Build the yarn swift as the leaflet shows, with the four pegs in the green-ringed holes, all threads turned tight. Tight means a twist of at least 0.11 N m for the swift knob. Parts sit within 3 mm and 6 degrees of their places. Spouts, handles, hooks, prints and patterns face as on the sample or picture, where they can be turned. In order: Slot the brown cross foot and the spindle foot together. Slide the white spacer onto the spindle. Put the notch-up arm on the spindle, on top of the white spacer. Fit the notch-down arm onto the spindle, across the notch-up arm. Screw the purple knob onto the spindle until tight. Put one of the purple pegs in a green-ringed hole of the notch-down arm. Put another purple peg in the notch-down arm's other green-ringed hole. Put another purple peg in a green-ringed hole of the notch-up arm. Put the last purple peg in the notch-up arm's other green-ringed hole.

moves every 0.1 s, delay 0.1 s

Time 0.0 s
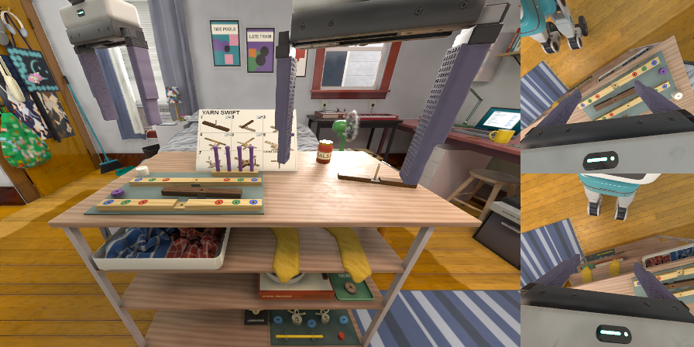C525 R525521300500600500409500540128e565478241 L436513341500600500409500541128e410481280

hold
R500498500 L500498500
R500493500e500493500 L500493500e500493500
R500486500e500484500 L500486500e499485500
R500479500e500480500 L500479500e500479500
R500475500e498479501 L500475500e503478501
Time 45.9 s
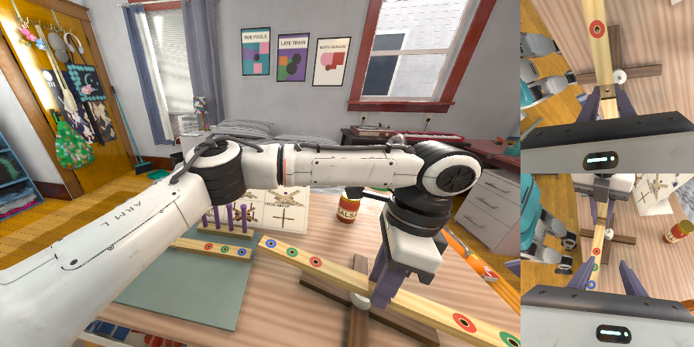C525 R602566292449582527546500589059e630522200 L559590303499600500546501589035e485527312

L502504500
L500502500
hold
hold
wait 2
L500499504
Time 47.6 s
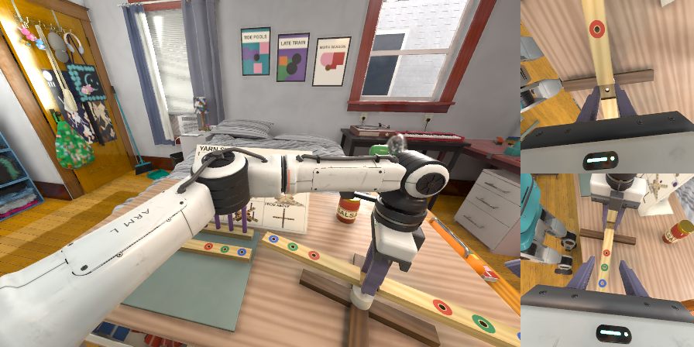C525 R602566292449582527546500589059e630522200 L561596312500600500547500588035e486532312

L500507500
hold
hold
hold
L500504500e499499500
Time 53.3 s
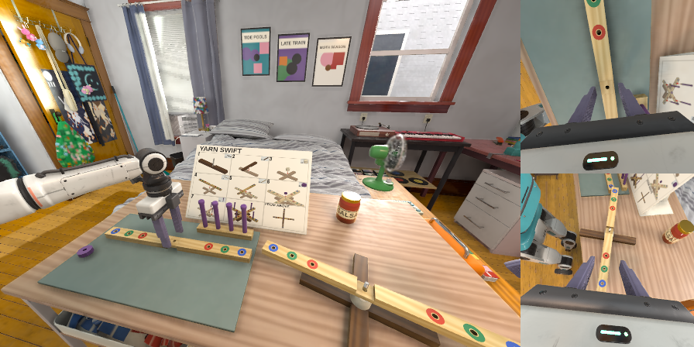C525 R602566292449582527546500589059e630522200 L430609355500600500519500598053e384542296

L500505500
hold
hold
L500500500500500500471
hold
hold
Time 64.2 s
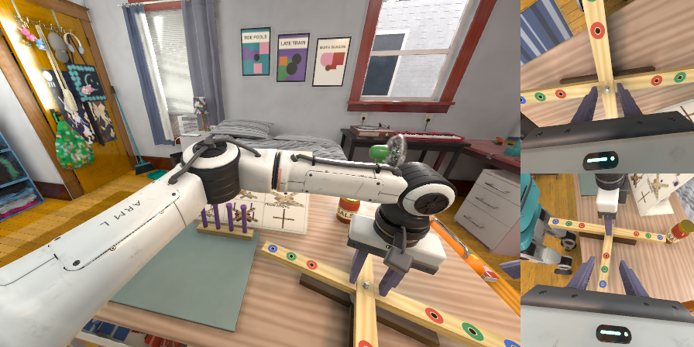C525 R601569292449582527546500589059e630522200 L561597312505599511411500546047e483527314

R481533509 L467487506499499500500
R479537511 L455495508e457493516
R481535511 L449500510499499501500e452495515
R485529508500501500503 L448502510499499501503e451499513
R489519505 L448503509499499501500e450502510
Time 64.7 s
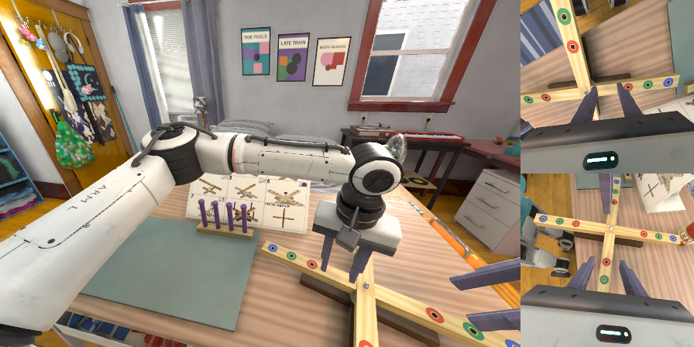C525 R591586297449582526546500589059e630525205 L542591316506599510411500545047e464523320

R493511503 L448504509498499501500e450503506
R497505502 L447504509e450504502
L447504509499499502500e450506499
R500500500 L448504510e451506495
L449504510499499501500e450506491
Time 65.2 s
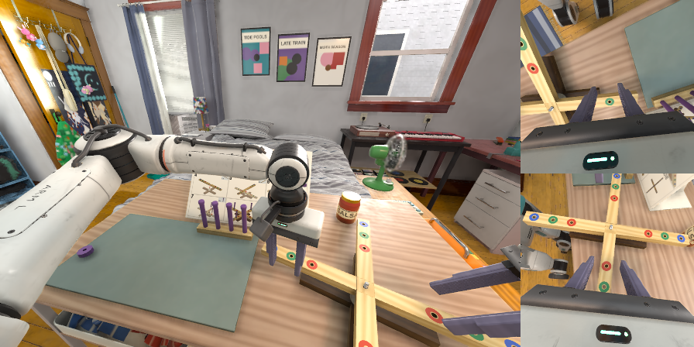C525 R587592299449582527546500589062e630526207 L513593320505600509410501543050e435525323

L448503509499499501500e450507487
L448503509499499501500e451508483
L448504509499499501500
L448504509498499502500
L449504509
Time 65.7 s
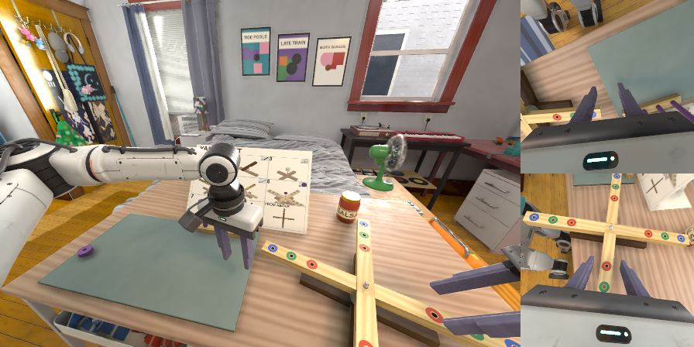C525 R587592299449582527546500589062e630526207 L484595325504600507409501542050e406530314

L449504509499499501503
L448503509499498501500
L448503509
L449504510
L448504510499499501500
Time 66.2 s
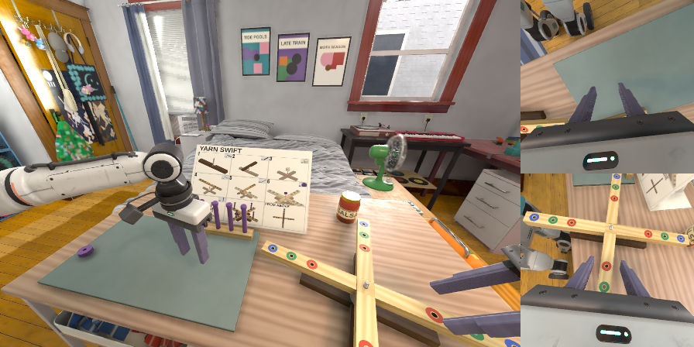C525 R587592299449582527547500589062e630526207 L456597330503600505408501540053e385537297

L448503509
L449503509500499501500
L449504509499499502500
L449504509499499502500
L448503510500498501500
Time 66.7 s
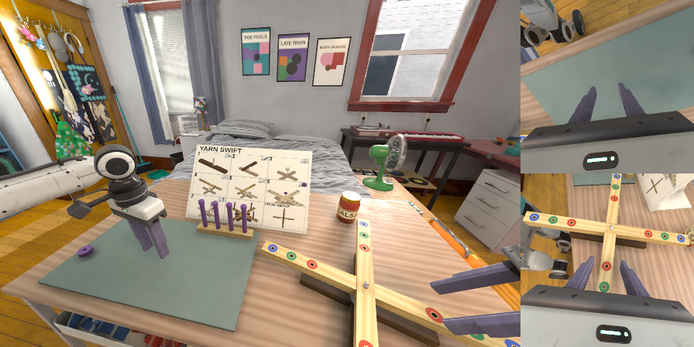C525 R587592299449582527547500589062e630526207 L427599335502600503408501538053e374543280

L448503510e494508481
L449504509499499501500e496508486
L449504509499499501503e497505490
L449503509e498502493
L449503510500499501500e499502496
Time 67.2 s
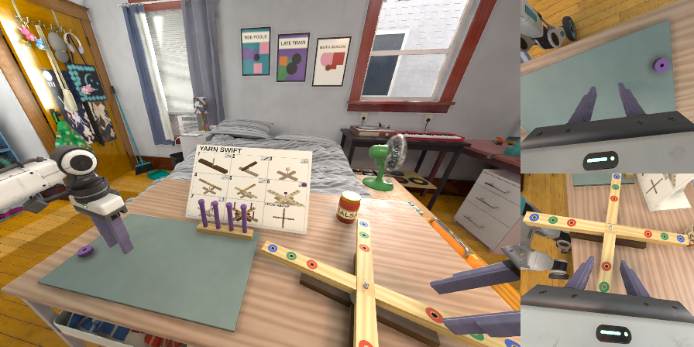C525 R587591299449582527547500589062e630526207 L398601340502600502407501536053e370547270

L449503510500499502500
L452503509499499502500
L460503508
L469502507
L477501505
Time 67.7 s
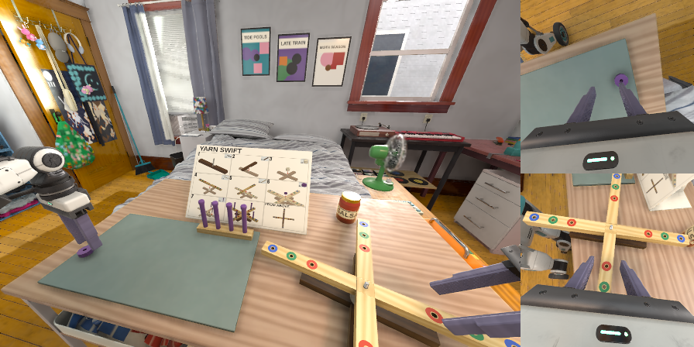C525 R587592299449582527547500589062e630526207 L372603344501600500406501535056e370546270

L483501504500499501500
L490501502
L497500501
hold
hold
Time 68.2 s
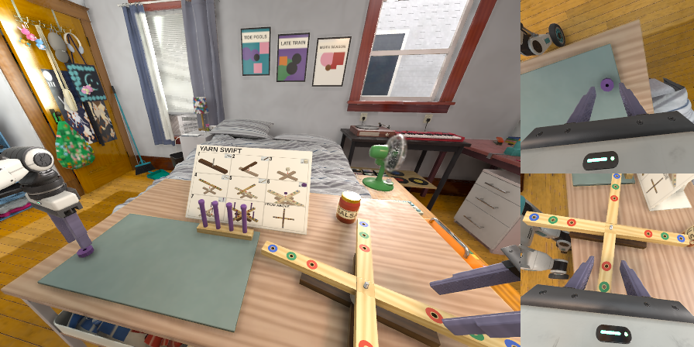C525 R587592299449582527547500589062e630526207 L364603346500600500406500534056e371545272

L500505500
L500511500
L500519500
L500524500
L501520500
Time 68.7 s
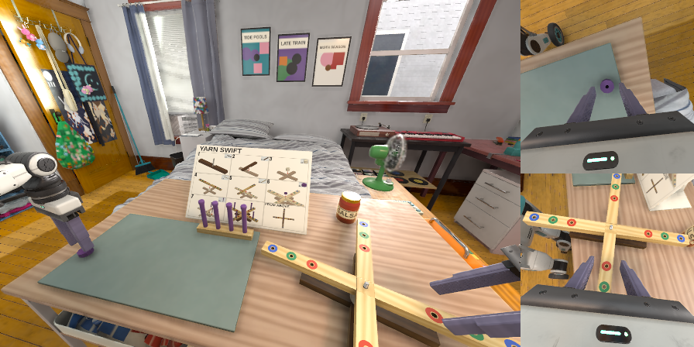C525 R587592299449582527547500589062e630526207 L364608346500600500406500534056e371546272

L500513500
L500506500
hold
hold
L500500500500500500468
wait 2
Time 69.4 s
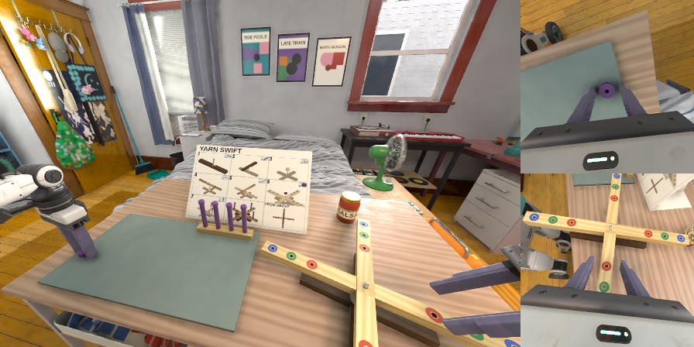C525 R587592299449582527547500589062e630526207 L364614346500600500406500534056e371546271

hold
hold
hold
hold
hold
R500505500 L500495500
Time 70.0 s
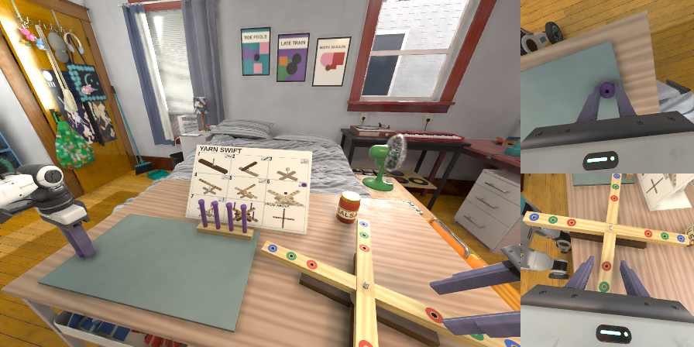C525 R587592299449582527547500589062e630526207 L364614346500600500406500534034e371546271

R500511500 L501489500
R501519500 L505480499500499500500
R501526499 L512475498500497500500
R500530499e501506505 L528478495500494500500e498505497
R500530500e500506507 L543484493500491500500
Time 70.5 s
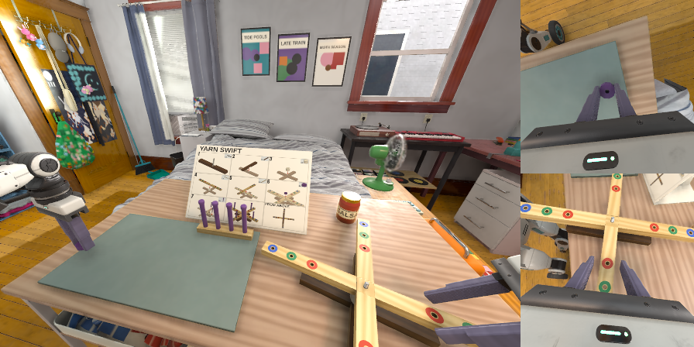C525 R588601299449582527546500589062e631529208 L368605346500600500405500531034e371545271

R500527501e501512506 L549489492499490500500
R500524500e502516502 L551493490499489499500
R501517500 L552495491499489499500
R500510499500500500461 L553495491499489499500
R500504500 L553496491499489499500
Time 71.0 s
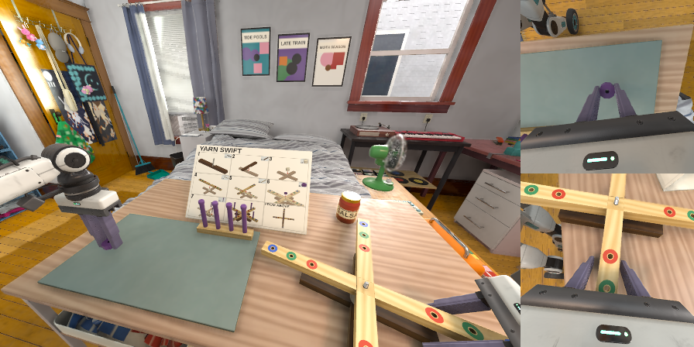C525 R588614299449582527546500589062e631535210 L395600341499600500401499511034e371547271

L553496491500488499500
L552496491500488499500
R500500500 L552495491499489499500
L552495491499489499500
L552496491500489499500
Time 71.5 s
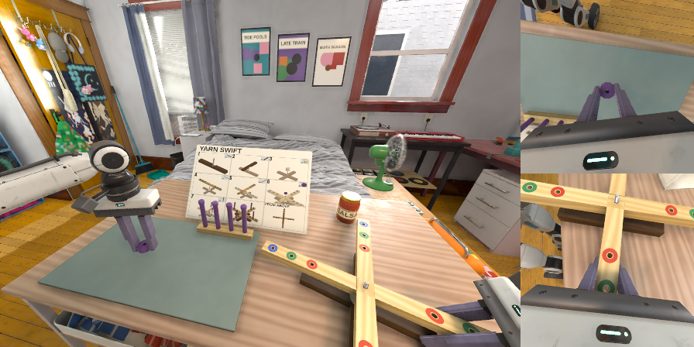C525 R588615299449582526546500589035e631535210 L424597336499600500401499489034e374543280

L552496491500489499500
L552495491500489500500
L552495491500489500500e525486532
L552495491500488499500e528484531
L552495491500488499500e531484530
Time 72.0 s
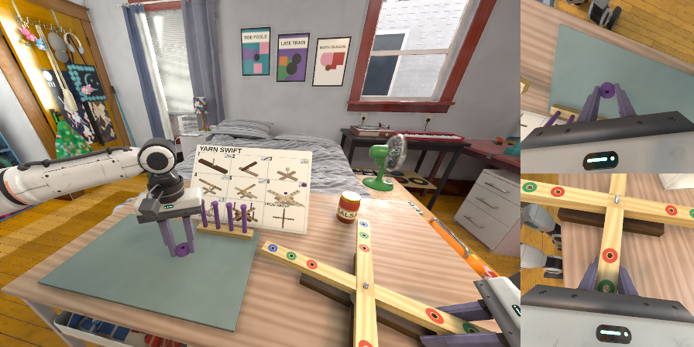C525 R588615299449582526546500589035e631535210 L453595331499600501405499469034e385537297

L551496491499489499500
L551495492499489499500
L552495492500489499500
L552495491501489499500
L551496491500489499500e545487519
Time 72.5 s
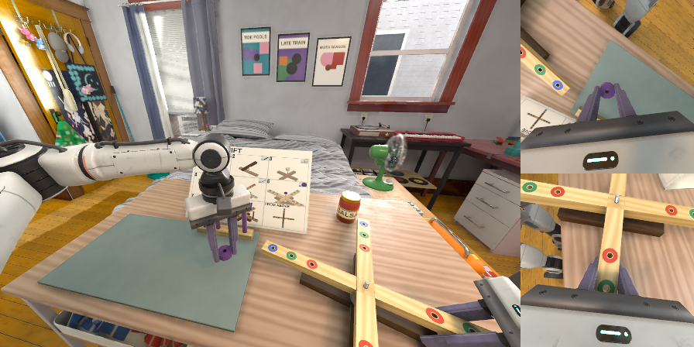C525 R588614299449582526546500589035e631535210 L482592327499600500414499449034e405529313

L551496491500489499500e548488516
L552495492500488499500e549489512
L552495491500489499500
L551495491500489499500
L551495491501489500500
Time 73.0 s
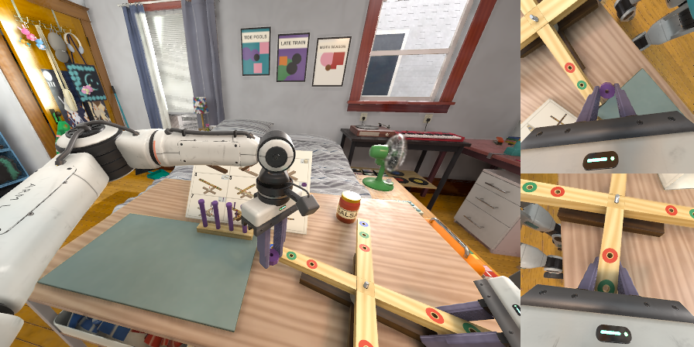C525 R588614299449582526546500589035e631535210 L510589322500600500427499432034e433523322

L552495491501489500500
L552495491500489499500e549494494
L551496492500489499500e547496491
L549497493501490499500e546497488
L546499492501490499500
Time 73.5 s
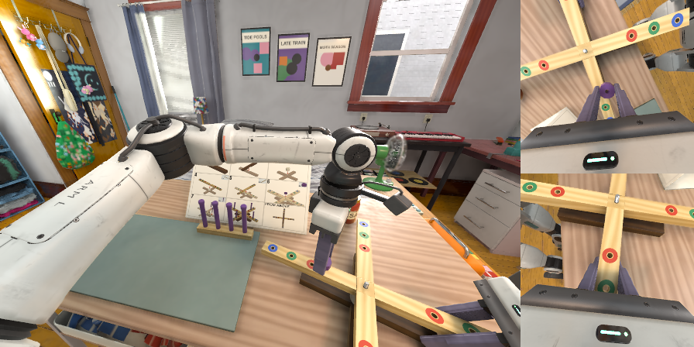C525 R588615299449582526546500589035e631535210 L539587317499600499443499418034e462521320

L538503494501492499500
L529506496500494499500
L519508498500496499500
L512509499500497499500
L506507499
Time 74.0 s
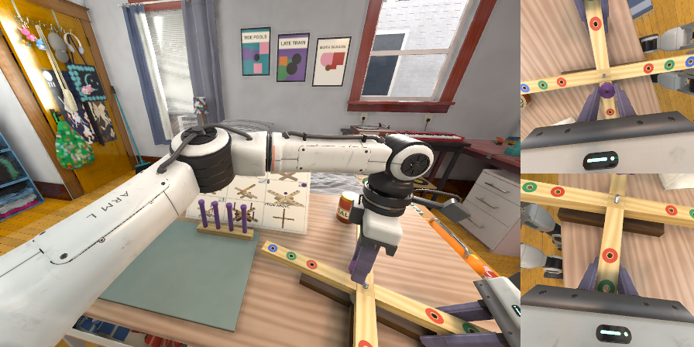C525 R588615299449582526546500589035e631535210 L556590314500600500454500411034e480523314

L502505500
hold
hold
hold
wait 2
L504501498
